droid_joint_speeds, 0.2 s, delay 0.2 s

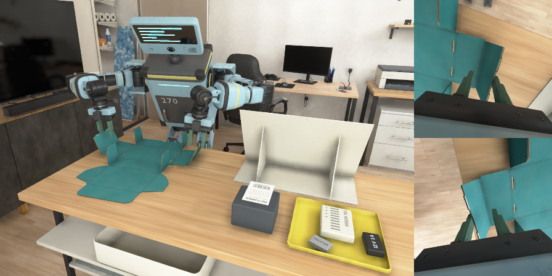R joints 121 45 -83 103 93 -91 60, 525 -206 874, 1 9 -100, 4 100 9, 40. L joints 123 46 -86 98 95 -91 51, 539 226 875, -1 -9 -100, 4 100 -9, 41. Torso joints 320. Base. Camera 1619 528 1350, -90 -22 -37, -24 97 1

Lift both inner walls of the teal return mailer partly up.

[0.00, -0.21, -0.10, -0.05, -0.03, 0.09, 0.16, 0.64, -0.05, -0.19, -0.03, -0.01, -0.05, 0.06, 0.17, 0.63, 0.013, 0.000, 0.000, 0.00]
